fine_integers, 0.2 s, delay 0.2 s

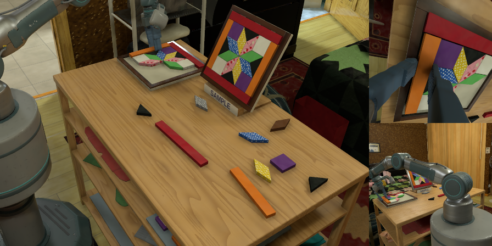R 767 -33 40, -8 -28 -96, -24 -93 29, 28. Base. Camera -348 -1160 840, 60 52 -61, 66 -75 2
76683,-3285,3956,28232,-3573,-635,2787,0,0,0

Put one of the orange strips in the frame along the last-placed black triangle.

76644,-3303,3936,28228,-3564,-635,4287,1,-2,0
